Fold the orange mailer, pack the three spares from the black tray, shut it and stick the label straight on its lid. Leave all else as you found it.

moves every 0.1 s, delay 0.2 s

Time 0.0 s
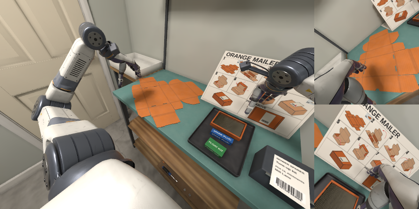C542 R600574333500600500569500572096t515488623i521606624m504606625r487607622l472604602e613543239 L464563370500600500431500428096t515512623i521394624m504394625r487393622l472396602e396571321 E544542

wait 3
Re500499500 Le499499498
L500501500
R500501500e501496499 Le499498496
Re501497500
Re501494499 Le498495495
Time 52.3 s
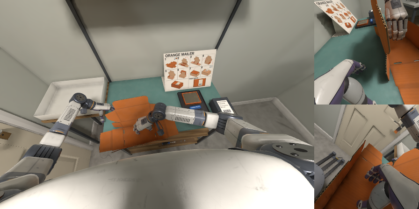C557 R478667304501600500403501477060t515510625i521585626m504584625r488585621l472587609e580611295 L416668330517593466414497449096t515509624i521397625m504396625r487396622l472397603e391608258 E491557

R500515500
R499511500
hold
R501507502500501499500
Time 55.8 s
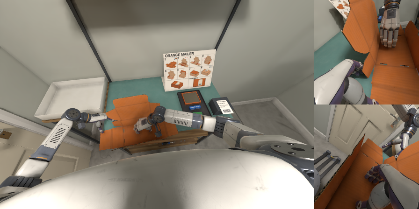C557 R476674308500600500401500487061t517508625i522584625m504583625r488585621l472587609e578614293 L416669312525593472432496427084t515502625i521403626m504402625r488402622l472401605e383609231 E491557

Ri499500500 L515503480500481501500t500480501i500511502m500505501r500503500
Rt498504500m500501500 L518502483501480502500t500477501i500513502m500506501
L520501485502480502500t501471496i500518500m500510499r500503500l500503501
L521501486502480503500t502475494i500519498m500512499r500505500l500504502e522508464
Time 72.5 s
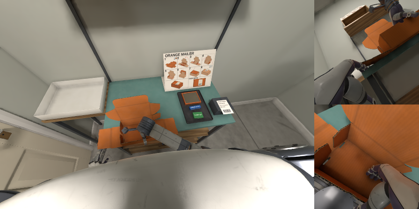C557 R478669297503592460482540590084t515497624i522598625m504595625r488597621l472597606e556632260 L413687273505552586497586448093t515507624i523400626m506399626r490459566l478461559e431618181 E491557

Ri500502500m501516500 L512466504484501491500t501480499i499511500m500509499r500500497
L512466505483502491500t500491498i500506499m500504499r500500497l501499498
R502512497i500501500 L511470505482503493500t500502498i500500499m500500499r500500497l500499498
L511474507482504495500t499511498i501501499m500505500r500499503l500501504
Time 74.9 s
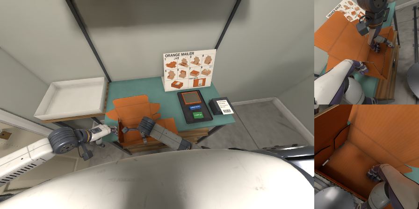C557 R478669297502592460482540590078t515500625i520594625m504592625r488589621l472591609e557632260 L433646287499599489437491423068t515494624i524411625m506412625r490460566l479461559e362573218 E491557

Ri501500501 L506501510502519499500t500494500i500502500m500502500l500500499
L506501510503519499500t501489500i500504500m500505500r500500497l500500497
L507501510503520499500t501483499i500507500m500509499l501500497
L507502509502519499500t501486499i500507500m500507499r500500497l501499497
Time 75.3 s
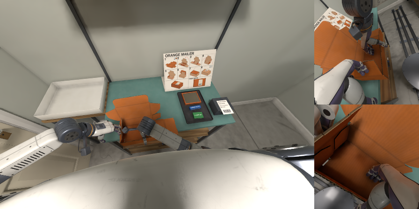C557 R479669297502592460482540590081t515498625i520594625m504592625r488589621l472591609e557632260 L435645290493599491420489441066t515494624i524413626m506412625r490460566l478461560e364580223 E491557

L507504509503518496500t499507500i500499500m501496501r500500502l500500502
L507507509503515494500i500496500m501491502r500500502l500500502
L505506506502509495500m501489502
L503503503t500504500m500491501r500500501l500500501
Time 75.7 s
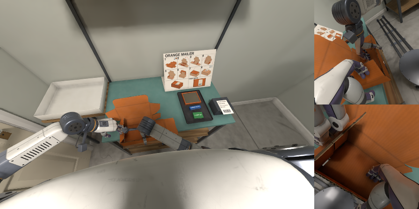C557 R478669297501592460482539590081t515497625i520594625m504592625r488589621l472591609e557632260 L438646294493600497407493464044t516480624i524419626m506423624r490460563l479460557e365584228 E491557

Lm500494500r500500501
Li500498500
hold
L502504503501503497500m500497500
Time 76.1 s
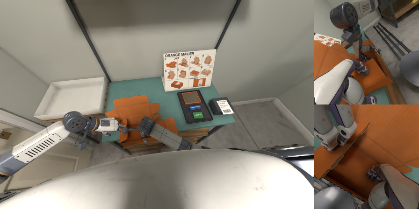C557 R478669297501592460482539590081t515497625i520594625m504592625r488589621l472591609e557632260 L440647295498600499404498472061t515491624i524416626m507414626r490460566l478461559e366586229 E491557

L507510505502507492500
Rt500499500 L510517507503507488500t500496500i500501500m500501500
L511522506503504486500t501492500i500503500m500504499r500500498l501500499
L509525504503502489500t501486499i500506500m500507499r500500497l501500497
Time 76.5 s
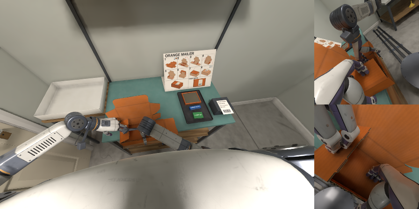C557 R478669297501592460482539590081t515497625i520594625m504593625r488589621l472591609e557632260 L441649297505600501403505477062t515491624i524416626m507413626r490460566l478461559e367587230 E491557

Rt500501500 L507525503t501481497i499509499m499510498r500500497
L504523502t500490499i500506500m500507500r500500497l501500497
L501522501499500503500t499509501i500497500m500499501r500500502l500500502
L501519501499500505500t499508501i500499500m500499501r500500502l500500502
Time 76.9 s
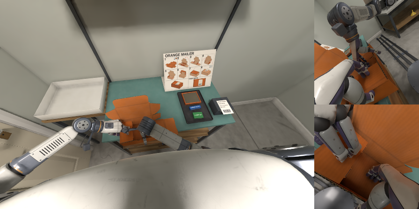C557 R478669297501592460482539590082t515497625i520594625m504593625r488589621l472591609e557632260 L445658298517598504404518480040t516478623i523423625m506423624r490460563l479461557e371594229 E491557

L500513501498500507500t499507501i500498500m500499501
L498508501498500508500t500493500i500505500m500503500r500500501l500500501
L497507500498500508500t501490499i500505500m500504500r500499500l500500499
L497506501499500507500r500499499
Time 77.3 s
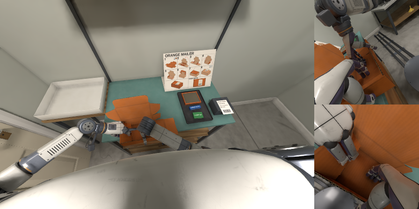C557 R478669297501592460482539590082t515497624i520594625m504593625r488589621l472591609e557632260 L445664298511599502403511480049t515485625i523422625m506422625r490460564l479461558e373597230 E491557

L497503501t500494499i500504500m500503500r500499498
L497502500499500502500i500504500m500503500
L497501500499500502500t500496500
L497501501t500496500i500504500m500503500
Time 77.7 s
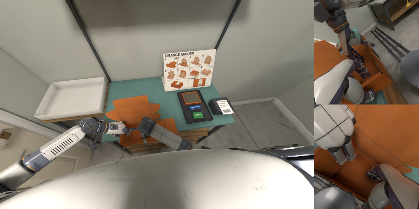C557 R478669297501592460482539590082t515497624i520594625m504593625r488589621l472591609e557632260 L444665298503600501402504480035t515476624i524426625m506425625r490459563l479461557e373597232 E491557

L497501501500500502500i500505499m500503499
L496501500t500497499i500506499m500504499
L496500500t500497499m500504499
L496499500
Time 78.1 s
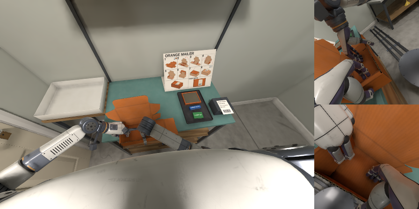C557 R478669297501592460482539590082t515497624i520594625m504593625r488589621l472591609e557632260 L443666297501600500402501480030t515473624i524428625m506427625r490459563l479461557e373597232 E491557

L496499500t500498500
L495499500
L495499501
L495499501t500499500m500503500
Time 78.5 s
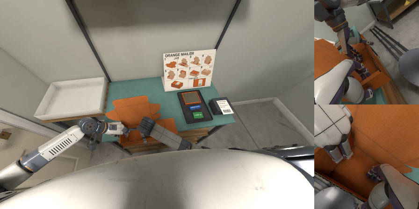C557 R478669297501592460482539590082t515497624i520594625m504593625r488589621l472591609e557632260 L442665297501600500402501480026t516470623i524429625m506428625r490459563l479461557e372596231 E491557

hold
hold
R499500501500500500500 L499501501
hold
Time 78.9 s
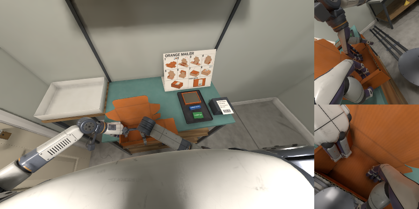C557 R478669297501592460482539590082t515497624i520594625m504593625r488589621l472591609e557632260 L442665297501600500402501480026t516469623i524428625m507428625r490459563l479461557e372596231 E491557

Rr500499500 Lt500499500i499505499m500504499
Lt500496499
Lt500495499i499505500l500500499
Lt500493498m500503499r500500499
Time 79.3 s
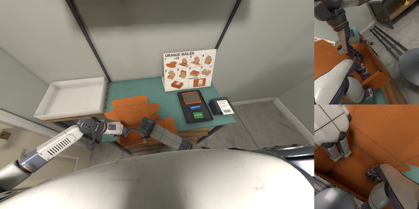C557 R478669297501592461482538590082t515497624i521594626m504593625r488589621l472591609e557632259 L442665297501600500402501480023t516470623i524431625m506431625r490459563l479461557e372596231 E491557

Lt501492498i500505499m500504499
R500501500 Lt501490498i500506499m500504499
R501504497498500499500 L501500500t501490497i500506498m500504499r500500499l501499499
R503508494495499498500 L501500499t501489497i499507499m499504499
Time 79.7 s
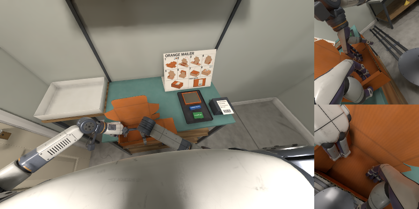C557 R478669297501592460482539590082t515497624i521594626m504593625r488588621l472591609e557632259 L442665297501600500402501480020t515468623i524433625m507433624r490459562l478461556e372596231 E491557

R504510492494498497500i500501500m500503500r500506500l500503499 Lt501487496i499507498m499505499r499500499
Rr500508500l500507497 L501500499t501486496r499500499l500500499
L501500499500500496500t502485495i499508498m500505499
L500499499501500489500t502484494r500499499
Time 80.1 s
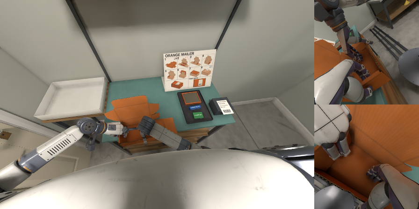C557 R479669296503591459481541589084t515497624i521597625m504594625r488592622l472592608e557632260 L442665297501600500402501480016t515467623i523435625m506435624r490459561l479460555e372596231 E491557

R503511495495500498500i500497500m500498500r500493500l500495502 L499499499503500484500t503482494i499508498m500506498r500499499
R503511495 L499499500504500482500t503481493i499508498l500500499
L499499501504500481500t503480493i499509498m500506498r500500499
L499499501504500481500t503479492i499510497m500506498r500500499
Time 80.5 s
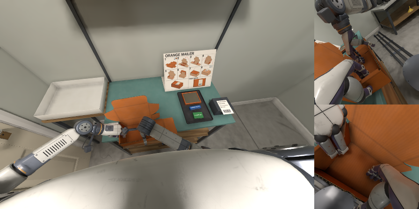C557 R479669296502591459481540589084t515497624i521597625m504594625r488592622l473593608e557632260 L442665296515599503403516480013t515465623i523437625m506437624r490458560l479460555e371595228 E491557

L500499501503500486500t503479492m500507498r500500499l501499499
L502499501502500492500t503478491i499510496m500507497
Lt503477490i498511496m500508496r500499499
Lt503476490
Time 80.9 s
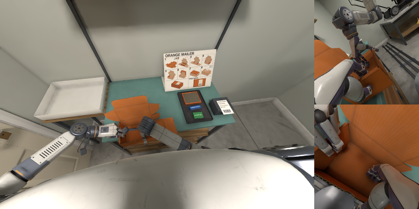C557 R479669296502591459481541589083t515497624i521597624m504593625r488589622l473590609e557632260 L441665296535593507409536481011t515464623i524438625m506438625r490458559l479459553e373597223 E491557

Lt503476489i498511496m499508496l500500499
Lt503475489i498512496m499509496r500500499
Lt503474488
Lt503473488i498513495r500500499
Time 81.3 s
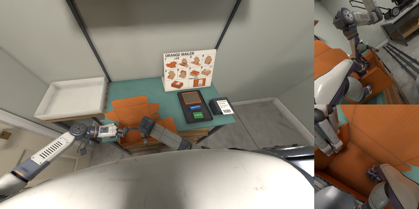C557 R479669296502591459481541589083t514496624i521597624m504593625r488589622l473590609e557632260 L441665296536593508409537481010t516463622i523438625m506438624r490458558l479459553e374597223 E491557

L503498502500500497500
L502497502501500491500t504472486i498514494m499510495r500499499
L502497502503500486500t504471486m499511495l500499499
L502496502503500488500t504470485i498515494
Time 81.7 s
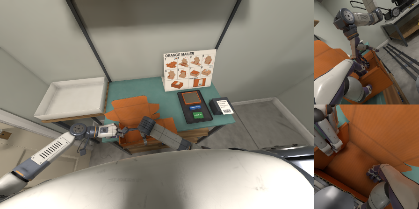C557 R479669296502591459481541589083t514496624i521597624m504593625r488589622l473590609e557632260 L441665296538592507410538481009t515463622i523439625m506438624r490458558l478459552e374597223 E491557

hold
Lt504471486m500512494r500500499
hold
hold
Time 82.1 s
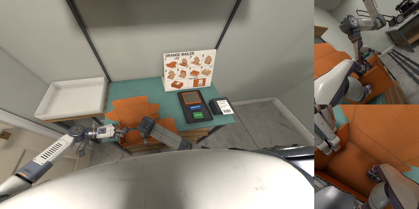C557 R479669296502591459481541589083t514496624i520596624m504593625r488589622l473590609e557632260 L441664296548587510414549482009t515462622i523438625m506438625r490457557l478458551e376600221 E491557

R501502495495500500500i501498501m500501500 L503498502500500502500
R499494496496501503500t501500500i501500501m500503500r500503500l500503499 L503499502499499506500
R491490497496503508500t501497500i501503501m500506500r500509500l499508497 L502500501498499508500
R483490498497505512500i500505500m500507500r500512500l500508497 L500501499498499508500t504474487i498518493m499514493
R476494497497507515500t500494499i500504500m500509500r500510500l500508496 L499501499499499506500
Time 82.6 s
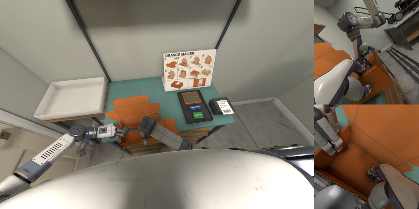C557 R478667295499590457481542589083t515497624i521596625m504594625r488590622l473592608e557632259 L441664296543590509412544481008t515460622i523437625m506437625r490457556l478458551e375599221 E491557

R472497496498508517500i500505499m500506500r500508500l500507497e497502486 L499501499
R470499496499508517500t500496499m500505500r500506500l499506497e502500494 L500501499500500500500
R470501495499507517500i500503499e502500497
R468503495500506515500i500502500r500501500l500502499e497501492
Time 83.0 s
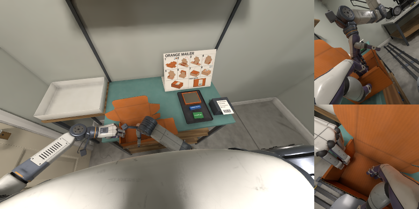C557 R468665294476586455480541589096t515491624i521602625m504604625r488604622l472601604e556632254 L441665296536593508409537480008t515461622i524438625m506438625r490457556l478458551e373597222 E491557

R468504494500505513500
R475502495501503508500 L500500500
R485501497500502504500
R491501498
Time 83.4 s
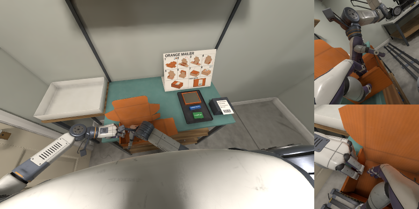C557 R454665292457580457480537591096t515489623i521606624m504605625r488606622l472604603e554633251 L441665296537593508410538480008t515461622i524438625m506438625r490457556l478458551e373597221 E491557

R492501498
R492501497
R491501498
R491501498
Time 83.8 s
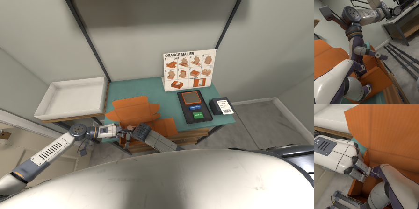C557 R450665291455579458480537591096t515489623i521605624m504605625r488606622l472604603e551633250 L441665296537593508409537480008t515461622i524438625m506438625r490457556l478458551e373597222 E491557

R491501498
R493501498
hold
Ri504499501
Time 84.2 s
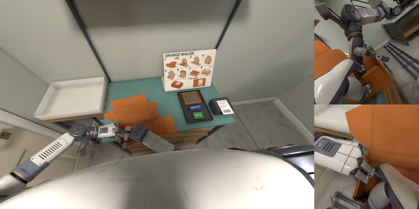C557 R447665290455579459481537591096t515489623i518606624m504605625r488606622l472604603e548633250 L440665296536593508409537480007t516461622i524439625m506439624r490457556l478458551e373597222 E491557

hold
Ri505499501
Ri505498501
Ri505498501 Lt502473486m500510495
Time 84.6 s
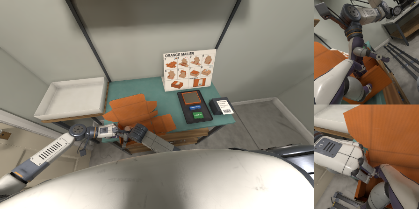C557 R447665290455579459481536591096t515489623i519606624m504605625r488606622l472604603e547632250 L440665296536593508409537480007t516461622i524439625m506440624r490457556l478458551e373597222 E491557

Ri506498501r499500500
hold
R501500499500496500500
R506500500500493501500i506498501r498501500
R508499499499492501500 L502500500500502499500
R508499497499496501500 L502500500500505500500
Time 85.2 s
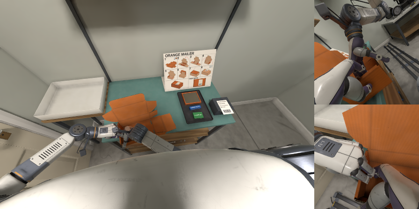C557 R447666290456580459481536591096t515489623i520605624m504605625r488605622l472604603e548632250 L440665296536593508409537480007t516461622i524439625m507440624r490457556l478458551e373597222 E491557

R506500494500502500500r498501499 L501500501500507500500t501474487
R504500491500509500500 L500500501500508500500
R501500491500510500500 L500500501500506500500
hold
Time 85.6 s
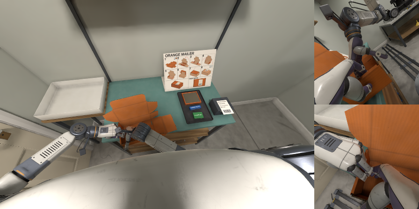C557 R450665289457579457476536590096t515489623i525604625m504605625r487606622l472604603e551633250 L441665296537593506409537484007t517461622i524438625m507439624r490457556l478458551e374598223 E491557

R498500498i499500500r501499501
R495500499
R492501498i498500500
R490501498i498500500
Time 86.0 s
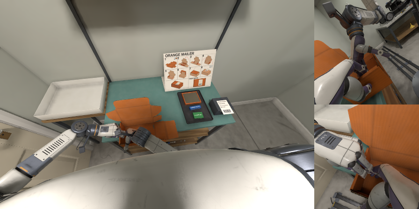C557 R451665287453579461485536592096t515489623i525604625m504605625r486607621l472604603e551633245 L441665296537593504408537489007t516460622i524439625m507439624r490457556l478458551e374599225 E491557

R489501497i498500500e494499505 L501500500500501499500
R488501496e495499510
R490501497r501500500e496500510
R492501497e496500506
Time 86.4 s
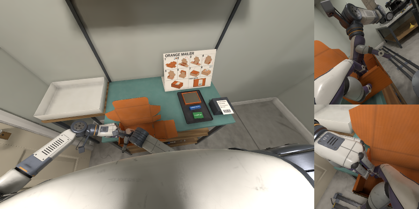C557 R448665287453579461486536592096t515489623i520605624m504605625r487606622l472604603e548633246 L440665296537593504408537489006t516461622i524439625m507440624r490457556l478458551e374598225 E491557

Ri503498501
Ri504498501
Lt501473487m499507496
Ri505497501r499500500
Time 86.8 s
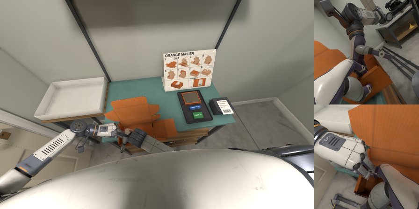C557 R447665287452579462487536592096t515489623i517606624m504605625r488606622l472604603e548633247 L440665296537593504408537490006t516462622i523440625m507441624r490457556l478458551e374598225 E491557

hold
Ri506497501
hold
Ri507497502
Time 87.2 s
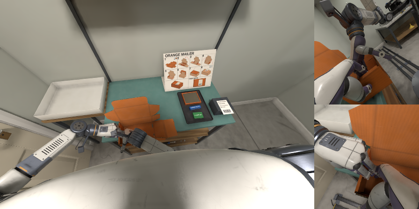C557 R446666287452579462487536592096t515489623i518606624m504605625r488606622l472604603e548633247 L440665296537593504408537490006t516462622i523440625m506441624r490457556l478458551e374598225 E491557

Ri507496502
Ri507496502
Ri508495502
hold
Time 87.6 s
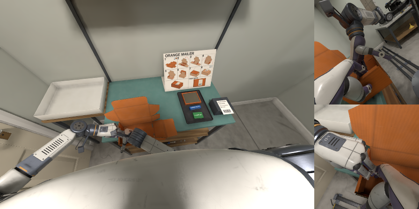C557 R446666287453580462487536592096t515489623i519606624m504605625r488606622l472604603e548633247 L440665296537593504408537490006t516462622i523440625m506441624r490457556l478458551e374598225 E491557

Ri508495501
Rr498501499
Ri508495501
Ri508494502
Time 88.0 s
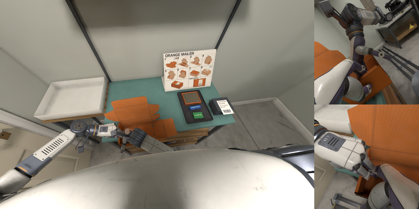C557 R447666287453580462487536592096t515489623i520606624m504605625r488606622l472604603e548633247 L440665296537593504408537490006t516462622i523440625m506441624r490457556l478458551e374598225 E491557

Ri509493502
Ri508491503
Ri508488504r498500501
Ri508485504
hold
Ri507485504
Rr498502500
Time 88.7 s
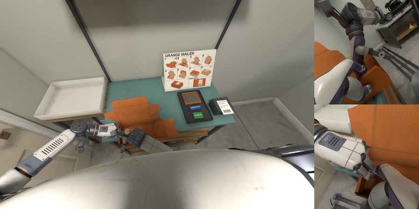C557 R447666287453580462487536592096t515489623i520605624m504605625r488605622l472604603e547633247 L440665296537593504408537490006t516462622i523440625m506441623r490457556l478458551e374598225 E491557

Ri507486503r498503500
hold
Rr498504499
Rr498505498
Ri508487503 Lt500473487i498515493m500506497
hold
R493500495r498504499
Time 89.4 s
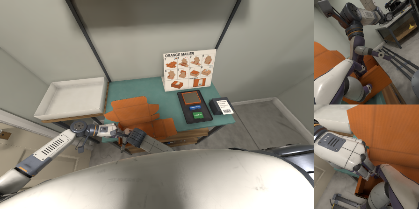C557 R447666287453580463488536592096t515489623i521603625m504605625r488605622l472604603e547633248 L440665296537593503408537490006t516461622i523440625m506441623r490457556l478458551e374598225 E491557

R492500495r498504499
R491500494
R491500494r498505499 L504500501501500499500
hold
hold
